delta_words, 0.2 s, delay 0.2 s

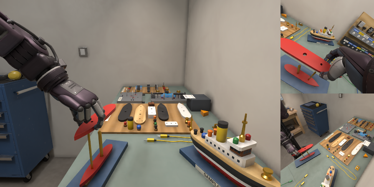R -127 173 374, 6 98 20, 97 -1 -24, 33, tips 12 15 104, 20 61 105, 6 59 106, -9 36 47, -18 35 42. Base. Camera 357, 0 26 97, 100 1 0

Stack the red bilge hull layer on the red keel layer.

R left 9 down 7 away 3 cw 1 close 15t502519496i499491498m500491497r500499501l500500500 B500500500
